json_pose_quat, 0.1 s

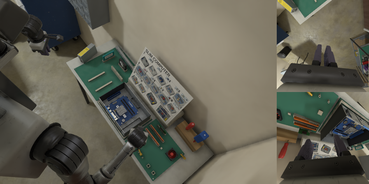R 319 -385 189, 38 5 -92, -22 97 -4, 62. L 390 230 433, 0 -1 -100, -91 -41 0, 12. Base. Camera 48 -431 1254, 42 15 -90, 48 -88 8
{"right": {"position": [0.319, -0.385, 0.189], "rotation": [0.194, -0.113, 0.974, 0.002], "gripper": 0.062}, "left": {"position": [0.390, 0.230, 0.433], "rotation": [0.002, 0.840, -0.543, 0.001], "gripper": 0.012}, "base": [0.000, 0.000, 0.000]}

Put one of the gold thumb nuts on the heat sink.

{"right": {"position": [0.307, -0.406, 0.202], "rotation": [0.214, -0.060, 0.975, 0.012]}, "left": {"position": [0.390, 0.231, 0.434], "rotation": [0.002, 0.840, -0.542, 0.001]}}
